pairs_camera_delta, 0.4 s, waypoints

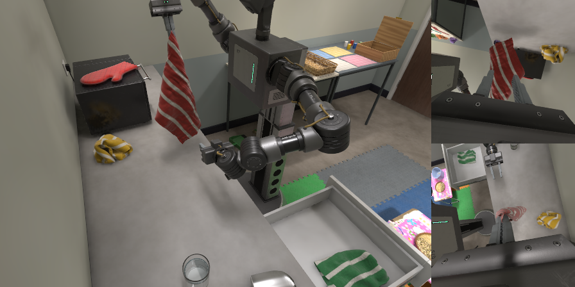R -167 -415 969, 19 95 25, -90 27 -33, 2. L -30 5 981, -39 -29 87, -91 24 -33, 40. Camera 1739, 0 -78 -63

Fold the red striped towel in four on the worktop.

R: position x=+0 y=-1 z=+0 rotation rx=+0.4 ry=+0.0 rz=+0.1 grip=-1 | L: position x=-2 y=+4 z=+5 rotation rx=+1.4 ry=-0.4 rz=-1.1
